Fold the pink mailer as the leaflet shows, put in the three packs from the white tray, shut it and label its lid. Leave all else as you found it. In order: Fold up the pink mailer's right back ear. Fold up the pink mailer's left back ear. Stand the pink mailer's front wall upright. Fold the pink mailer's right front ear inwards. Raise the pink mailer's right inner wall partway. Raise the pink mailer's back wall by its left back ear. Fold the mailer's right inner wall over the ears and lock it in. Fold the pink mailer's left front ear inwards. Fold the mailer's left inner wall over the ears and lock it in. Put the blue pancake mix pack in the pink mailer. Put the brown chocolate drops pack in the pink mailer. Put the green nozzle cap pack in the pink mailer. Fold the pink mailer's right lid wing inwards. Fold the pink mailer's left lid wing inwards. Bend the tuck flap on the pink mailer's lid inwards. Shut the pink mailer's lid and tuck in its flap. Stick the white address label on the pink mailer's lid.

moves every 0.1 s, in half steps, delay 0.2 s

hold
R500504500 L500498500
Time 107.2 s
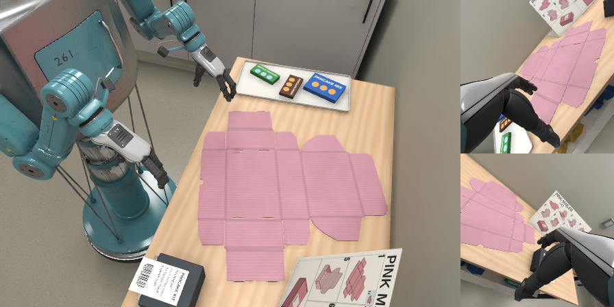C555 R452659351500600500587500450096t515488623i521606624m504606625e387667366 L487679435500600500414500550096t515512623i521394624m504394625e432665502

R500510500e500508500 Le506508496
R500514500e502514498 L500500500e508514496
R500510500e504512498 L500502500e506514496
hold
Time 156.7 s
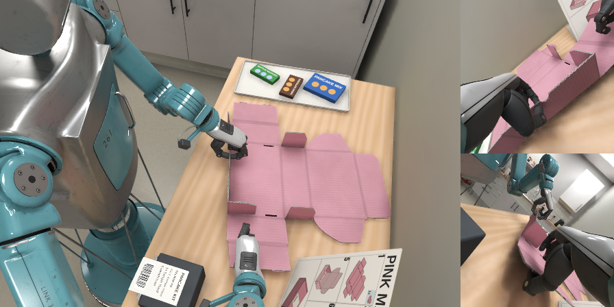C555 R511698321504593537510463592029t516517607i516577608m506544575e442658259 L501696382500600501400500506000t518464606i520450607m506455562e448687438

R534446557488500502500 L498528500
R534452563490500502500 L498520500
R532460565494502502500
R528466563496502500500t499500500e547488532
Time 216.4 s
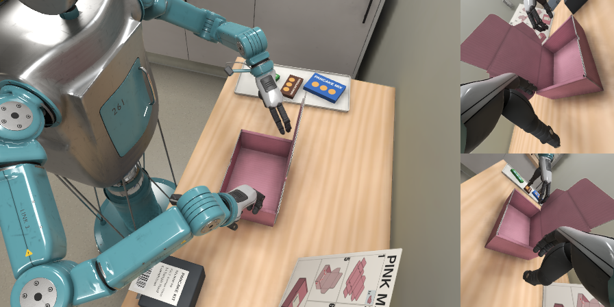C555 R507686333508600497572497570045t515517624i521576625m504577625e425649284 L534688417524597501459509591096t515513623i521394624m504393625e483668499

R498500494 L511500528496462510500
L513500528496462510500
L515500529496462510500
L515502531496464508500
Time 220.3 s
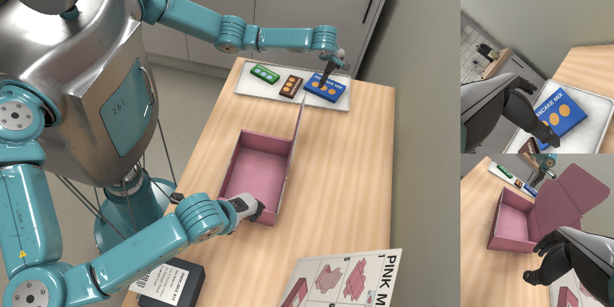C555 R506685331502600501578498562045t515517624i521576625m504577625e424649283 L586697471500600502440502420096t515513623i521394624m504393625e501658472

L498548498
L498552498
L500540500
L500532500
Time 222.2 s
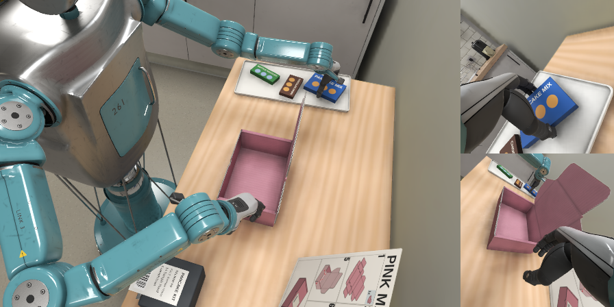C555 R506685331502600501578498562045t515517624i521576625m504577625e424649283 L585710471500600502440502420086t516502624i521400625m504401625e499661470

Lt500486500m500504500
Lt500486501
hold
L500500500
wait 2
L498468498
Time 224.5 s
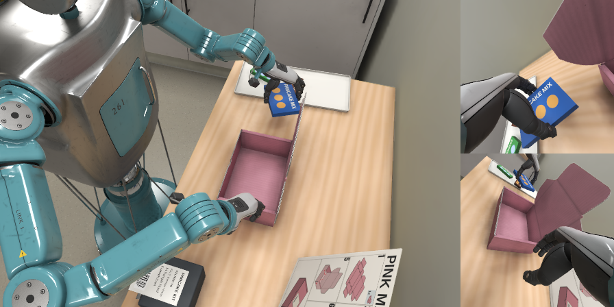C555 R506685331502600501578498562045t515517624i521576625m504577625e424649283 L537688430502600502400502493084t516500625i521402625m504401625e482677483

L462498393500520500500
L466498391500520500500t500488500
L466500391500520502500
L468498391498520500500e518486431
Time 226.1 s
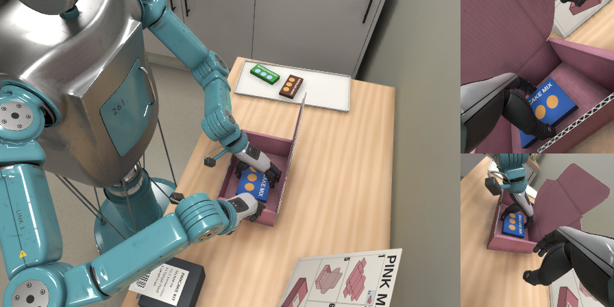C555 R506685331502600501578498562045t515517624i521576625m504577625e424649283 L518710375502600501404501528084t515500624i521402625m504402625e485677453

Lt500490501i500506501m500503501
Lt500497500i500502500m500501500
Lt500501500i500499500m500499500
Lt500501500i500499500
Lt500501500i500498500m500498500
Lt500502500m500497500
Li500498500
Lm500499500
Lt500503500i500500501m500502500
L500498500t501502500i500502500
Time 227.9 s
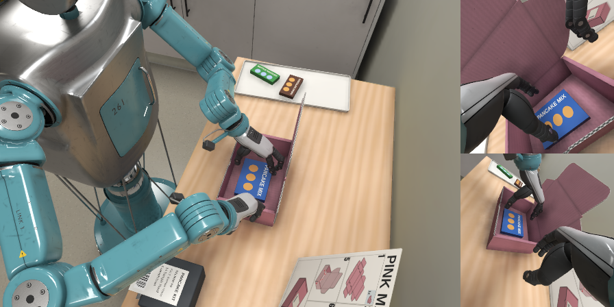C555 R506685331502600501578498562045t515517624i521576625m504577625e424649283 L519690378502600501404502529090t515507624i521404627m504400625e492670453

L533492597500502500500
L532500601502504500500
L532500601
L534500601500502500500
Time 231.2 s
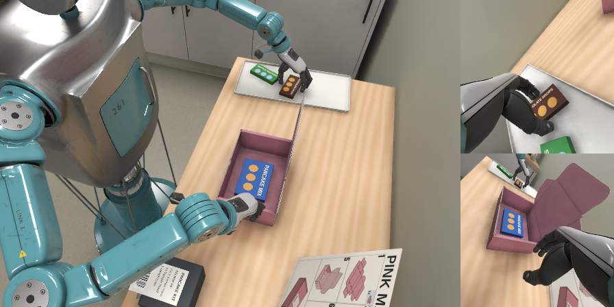C555 R506685331502600501578498562045t515517624i521576625m504577625e424649283 L555710474502600501411501546062t515489624i521412626m504413625e473650523

Lt500497500i500502500m500505500
Lt500496500i500503500m500505500
Lm500505500
Lt500496500i500504500m500505500
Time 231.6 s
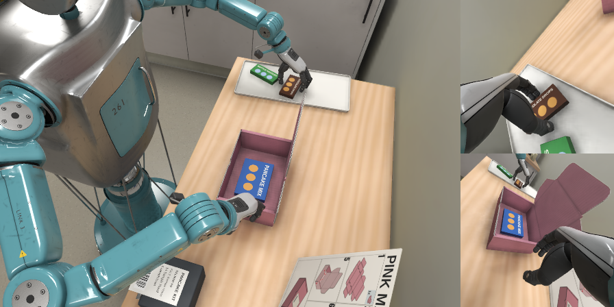C555 R506685331502600501578498562045t515517624i521576625m504577625e424649283 L555710474502600501411501546057t515488625i521415626m504417625e473650523

Li500504500m500505500
Li500504500m500505500
Lt500502500i500504500m500500499
Li500505500m500499500
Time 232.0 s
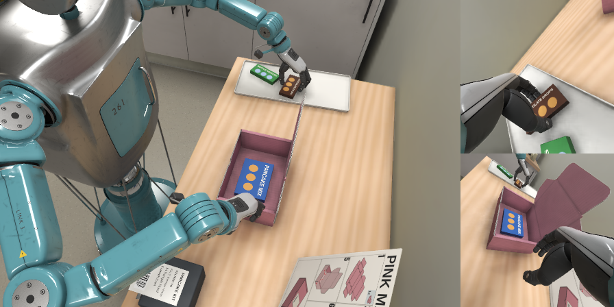C555 R506685331502600501578498562045t515517624i521576625m504577625e424649283 L555710474502600501411501546051t515486625i521419626m504421626e473650523

Li500505500
Lt500499499i500501499
Lt500494499i500502499m500502499
Lt500489499i500504499m500504499
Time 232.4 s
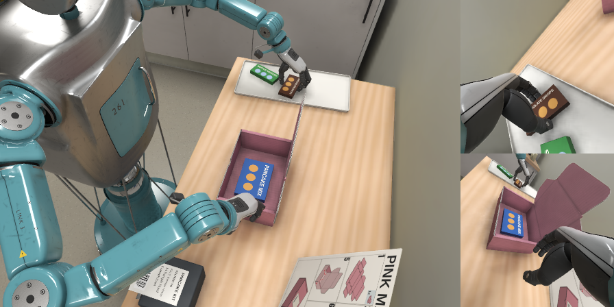C555 R506685331502600501578498562045t515517624i521576625m504577625e424649283 L555710474502600501411501546052t515488625i521423626m504420625e473650523

Lt500489499i500506499
Lt501490499i500507499
Lt501490499i499508499m500504500
hold
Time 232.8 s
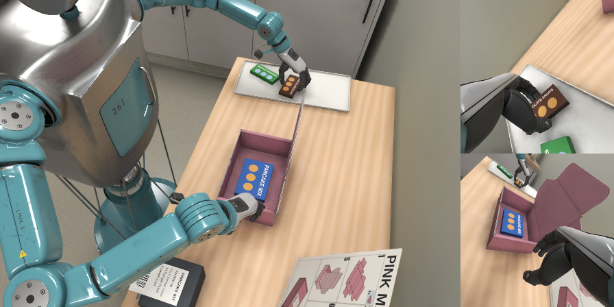C555 R506685331502600501578498562045t515517624i521576625m504577625e424649283 L555710474502600501411501546049t515485624i521422625m504421625e473650523

hold
hold
L500470500
L496438494
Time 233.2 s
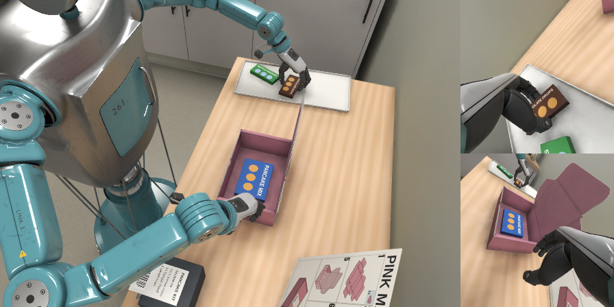C555 R506685331502600501578498562045t515517624i521576625m504577625e424649283 L555710474502600501411501546048t515485624i521423625m504422625e473650523

L485428471500498500500
L474438445500496500500
L463454423500492500500
L457466408500490500500
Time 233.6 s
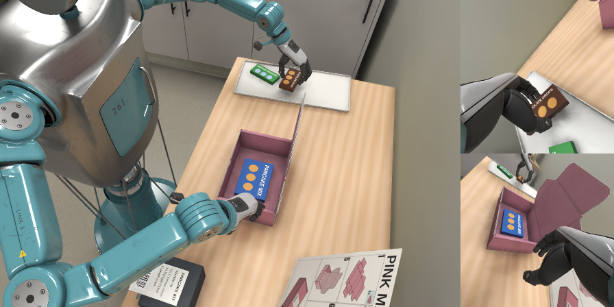C555 R506685331502600501578498562045t515517624i521576625m504577625e424649283 L552697468502600501411502545048t515486624i521423625m504422625e474646524

L453474404500490500500
L453474402500490500500
L453478400500492500500
L458480398500492502500
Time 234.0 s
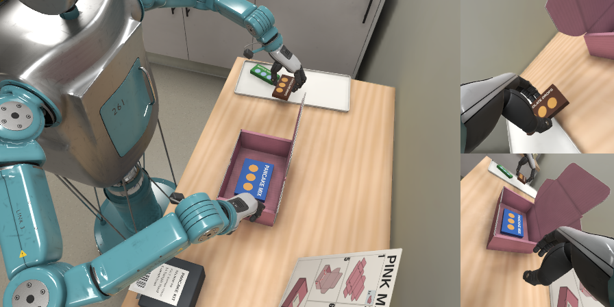C555 R506685331502600501578498562045t515517624i521576625m504577625e424649283 L543691449502600501408502538048t515486624i521423625m504422625e478653517

L460486399500494502500
L462490397500494500500
L464494397
L466496395500498500500e533526403
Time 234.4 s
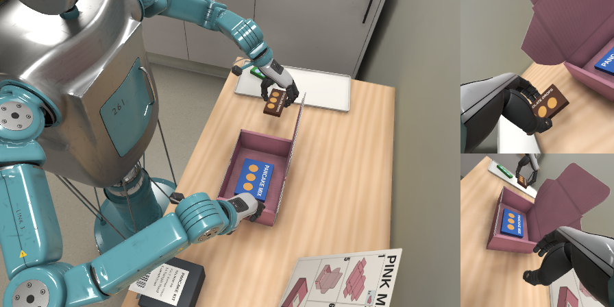C555 R506685331502600501578498562045t515517624i521576625m504577625e424649283 L535688430502600501406501534048t515486624i521423625m504422625e485661505

L466500395500498500500e530520399
L468500395500496500500e522516397
L468500393e514512394
L468500393498498500500e508508394
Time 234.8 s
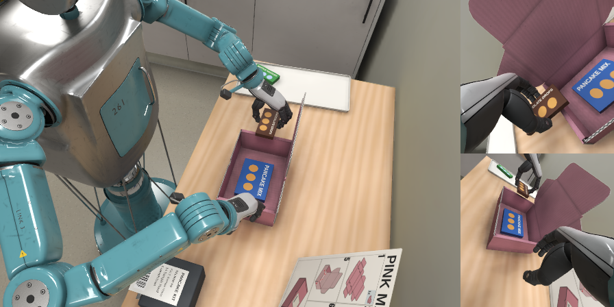C555 R506685331502600501578498562045t515517624i521576625m504577625e424649283 L527687405502600502405502531048t515486624i521423625m504422625e493668479

L468502395498498500500e502504396
L469508401500498500500e503492408
L475532421500498500500e502488438
L484558447e493504468
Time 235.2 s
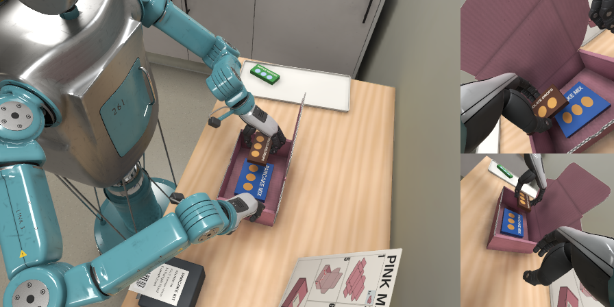C555 R506685331502600501578498562045t515517624i521576625m504577625e424649283 L520688382502600501404501530048t515486624i521423625m504422625e494668457

L493572474e482520493
L496574492e480524507
L498558500
L500538502
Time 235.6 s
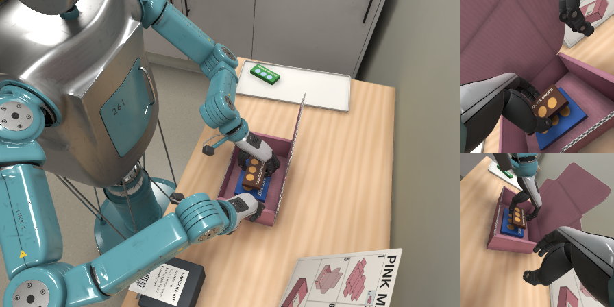C555 R506685331502600501578498562045t515517624i521576625m504577625e424649283 L518702375502600502404501529048t515486624i521423625m504422625e491671453

hold
L500506502
hold
hold
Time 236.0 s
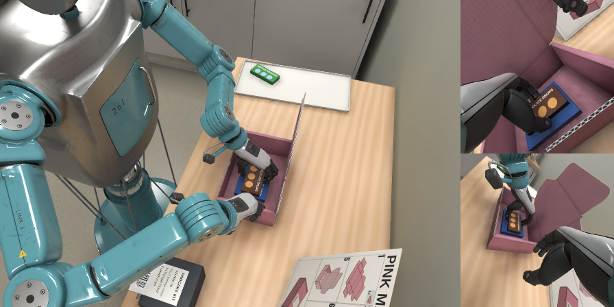C555 R506685331502600501578498562045t515517624i521576625m504577625e424649283 L518706375502600501404502529048t515486624i521423625m504422625e490672454

Lt500492499i500505500m500503499
L500500500t500497500i500502500m500501500
Lt500501500i500499500m500499500
Lt500501500i500499500m500499500
Lt500502500i500498500m500498500
Lt500502500i500498500m500497500
Lt500506500i500494500m500494500
Lt500507500i500492500m500492500
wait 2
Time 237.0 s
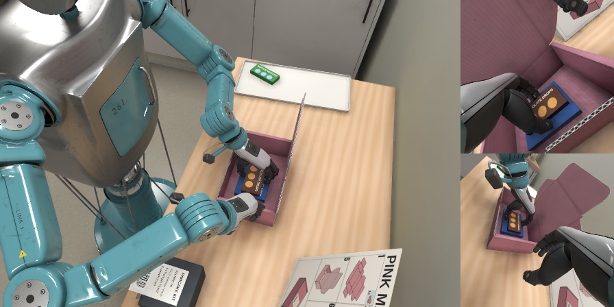C555 R506685331502600501578498562045t515517624i521576625m504577625e424649283 L518706375502600501404501529059t515491624i521417625m504417625e490672454

hold
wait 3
L500492500
L500460500
L502426502500498500500
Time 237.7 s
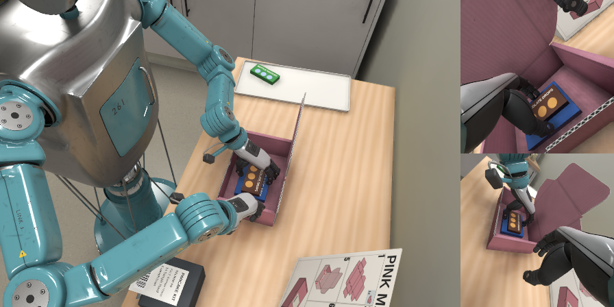C555 R506685331502600501578498562045t515517624i521576625m504577625e424649283 L518706375502600501404501529067t515495624i521412625m504412625e490672454

L505412516500496500500
L511420536500492500500e535462515
L524450567500488500500e536464549
L533480593500482500500e521480575
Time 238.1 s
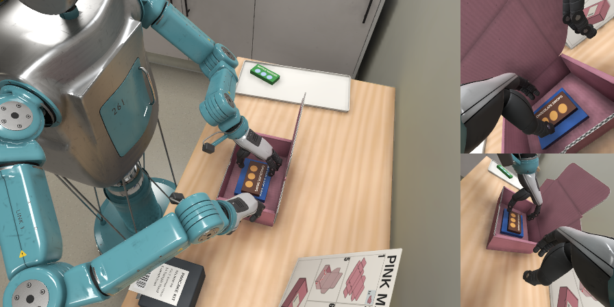C555 R506685331502600501578498562045t515517624i521576625m504577625e424649283 L519692378502600501404502527068t515495624i521412625m504412625e495667454

L534496607500480502500
L534500609502480500500
L536502607502478500500
L536502607500478500500
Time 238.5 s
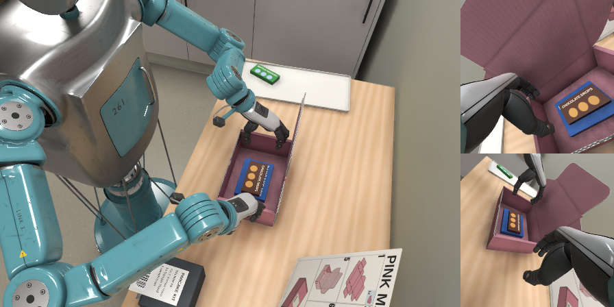C555 R506685331502600501578498562045t515517624i521576625m504577625e424649283 L525687397502600501401502515068t515495624i521412625m504412625e497664472

L534502609500478500500e485486588
L530502611502478500500e481480585
L526502611502474500500e475482581
L518506611500470500500e469482577
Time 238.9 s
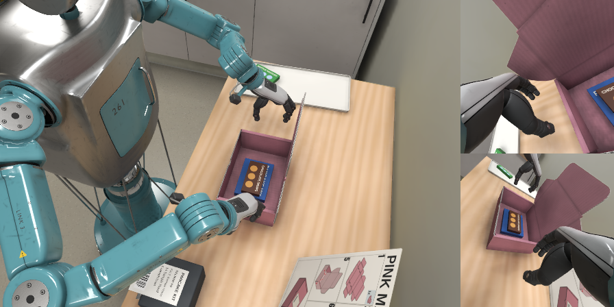C555 R506685331502600501578498562045t515517624i521576625m504577625e424649283 L532687417502600501400502501068t515495624i521412625m504412625e494663486

L510510610500466500500
L504510610500464500500
L498512610502462500500
L494514608502462500500
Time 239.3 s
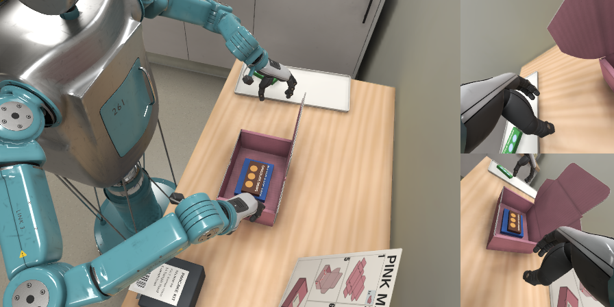C555 R506685331502600501578498562045t515517624i521576625m504577625e424649283 L536689444501600501403501476068t515495624i521412625m504412625e486658506

L492514606500462500500
L492514606500462500500
L492514606502460500500e464454553
L492514602502462500500
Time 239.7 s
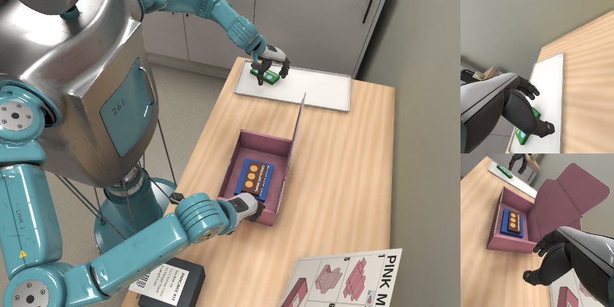C555 R506685331502600501578498562045t515517624i521576625m504577625e424649283 L535692467501600501413501450068t515495624i521412625m504412625e476652519

L493520584500470500500
L496524562500478500500
L499518534500486502500
L500506512
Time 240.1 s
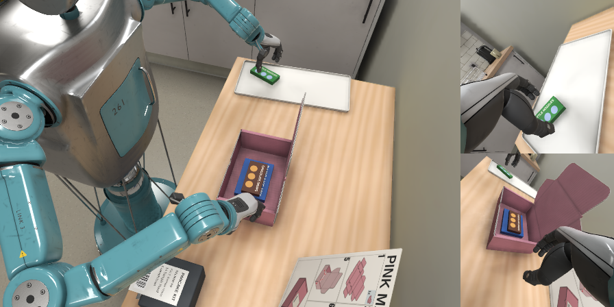C555 R506685331502600501578498562045t515517624i521576625m504577625e424649283 L533696486500600502428501431068t515495624i521412625m504412625e470644527

hold
hold
hold
L498526502500494500500t500498500i500501500m500502500
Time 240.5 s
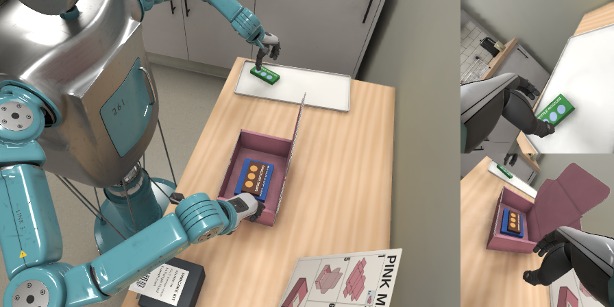C555 R506685331502600501578498562045t515517624i521576625m504577625e424649283 L533697489500600502431501428068t515495624i521412625m504412625e470643527

L496548504500490500500
L496550504500492500500
L498540502
L498534500
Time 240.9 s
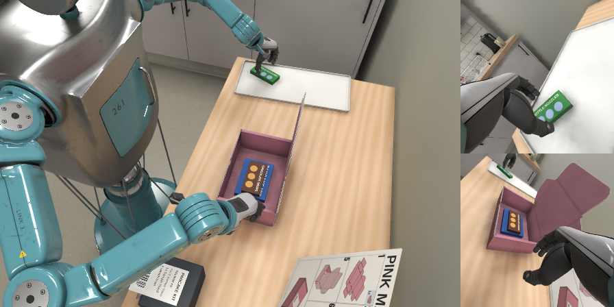C555 R506685331502600501578498562045t515517624i521576625m504577625e424649283 L532704490499600502435501424065t515493624i521413625m504413625e470647526

L500528500
L500516500
L500506500
hold
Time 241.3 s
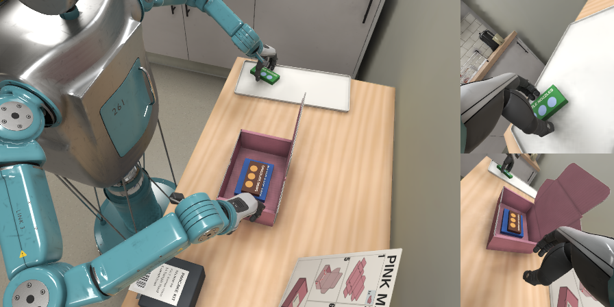C555 R506685331502600501578498562045t515517624i521576625m504577625e424649283 L532710490500600502435501424064t515493624i521413625m504414625e469650525

hold
Lt500497500i500503500m500503500
Lt500495500i500505500m500505500
L500500500t500495500i500505500m500505500
Lt500495500i500505500m500505500
Lt500496500i500505500m500505500
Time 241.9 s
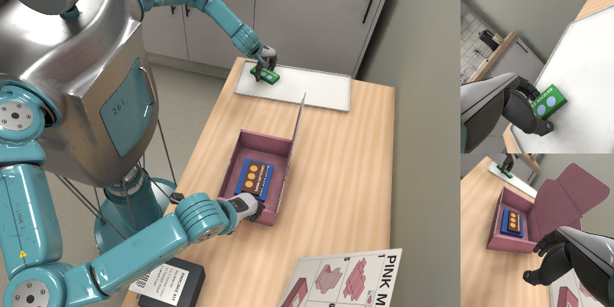C555 R506685331502600501578498562045t515517624i521576625m504577625e424649283 L532710490500600502435501424058t515490624i521417625m504417625e469650525

L500500500500498500500t500496500i500505500m500505500
Lt500496500i500505500m500505500
Lt500496500i500505500m500505500
Lt500496500i500505500m500505500
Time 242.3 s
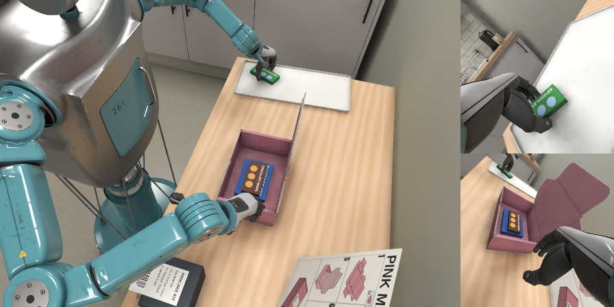C555 R506685331502600501578498562045t515517624i521576625m504577625e424649283 L532710490500600502435501424047t515485624i521422625m504423625e469651525

Lt500499500i500501500m500501500
Lt500494499i500502499
Lt500490499i500504499m500502499
Lt500489499i500506499
Lt500489499i500507500m500505499
Li500508499
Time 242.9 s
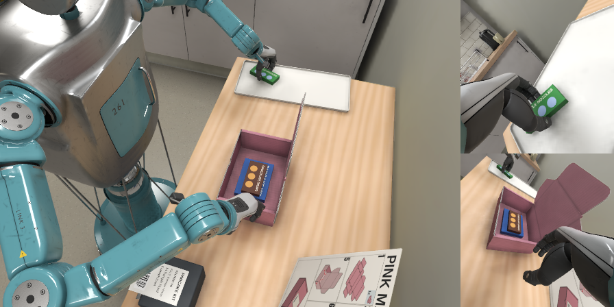C555 R506685331502600501578498562045t515517624i521576625m504577625e424649283 L532710490500600502435501424042t515482624i521425625m504425625e469651525

hold
hold
L500468500
L500436494500504500500
L503430470500514500500
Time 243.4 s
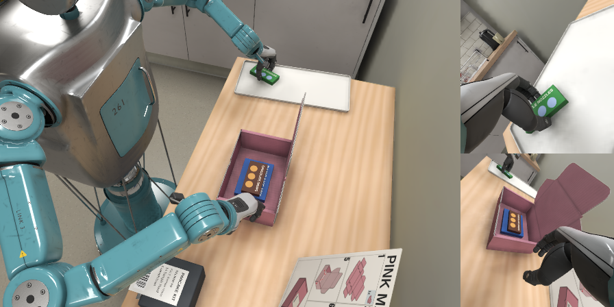C555 R506685331502600501578498562045t515517624i521576625m504577625e424649283 L532708490500600502435501424042t515483625i521426625m504426625e469650525

L504444442500524500500
L507462422500532500500
L507476412500538500500
L507482410500540500500t502489498i500506499
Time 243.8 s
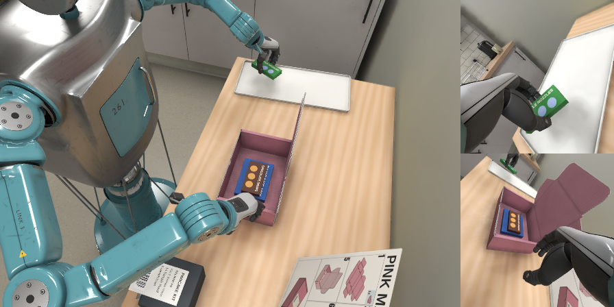C555 R506685331502600501578498562045t515517624i521576625m504577625e424649283 L533696479500600502424501435042t515483625i521426625m504426625e473650523

L507484410500538500500e533522461
L507484410500538500500
L507482410500538500500
L505484408500538500500
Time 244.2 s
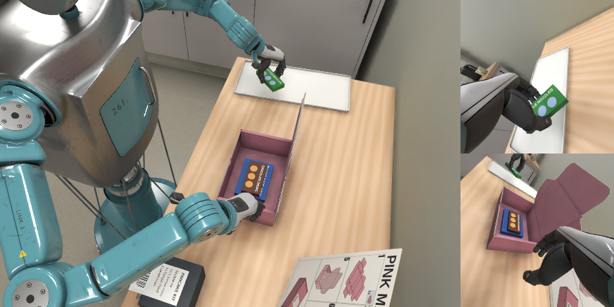C555 R506685331502600501578498562045t515517624i521576625m504577625e424649283 L535692460501600502409502459042t516483624i521426625m504426625e480655514

L503484404500538500500
L498486398498538500500
L490488392498536500500
L484490389500530500500e537516425
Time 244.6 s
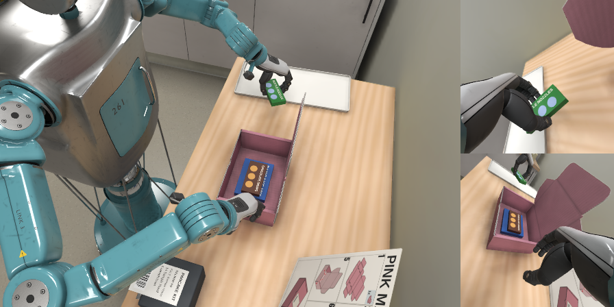C555 R506685331502600501578498562045t515517624i521576625m504577625e424649283 L535689440501600502401501486042t516483624i521426625m504426625e487660502

L478494389500526500500e535514419
L472498389498522500500e527514417
L468500391498518500500
L466498393500518500500t500489499
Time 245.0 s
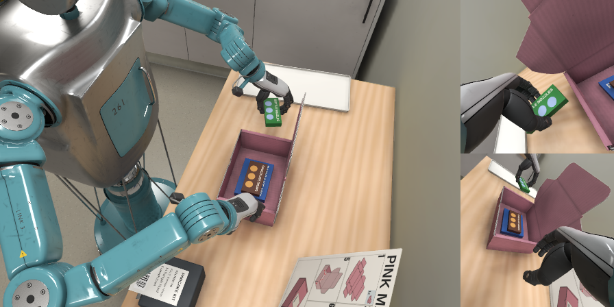C555 R506685331502600501578498562045t515517624i521576625m504577625e424649283 L531687416501600502400501506042t516483624i521426625m504426625e494663485

L466500393500518500500
L466500391498518500500
L468502393498518500500e503496414
L469514401500516500500e499496424
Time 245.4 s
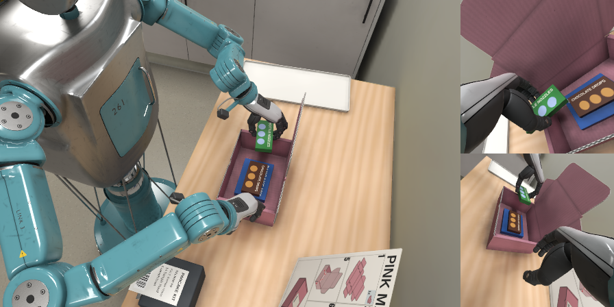C555 R506685331502600501578498562045t515517624i521576625m504577625e424649283 L524687393502600502402501519042t516483625i521426625m504426625e497665466

L475530415500514500500
L484554447498510500500
L493568480498504500500
L498560500
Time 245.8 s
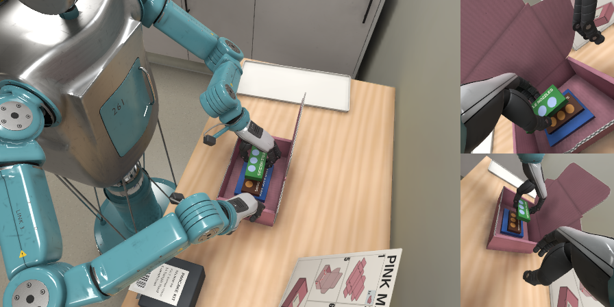C555 R506685331502600501578498562045t515517624i521576625m504577625e424649283 L518694375502600502404501528042t516483625i521426625m504426625e495666453

L500538502
L500518500
hold
hold
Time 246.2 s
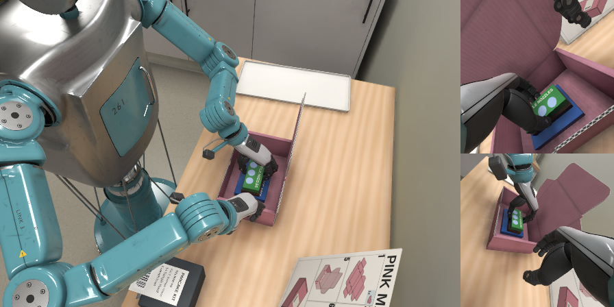C555 R506685331502600501578498562045t515517624i521576625m504577625e424649283 L518703375502600501404501529042t516483625i521426625m504426625e492669454

hold
Lt500494499i500503499m500502499
Lt501500500i500501500m500501500
Lt500501500i500499500m500499500
Lt500501500i500498500m500498500
Lt500502500i500498500m500497500
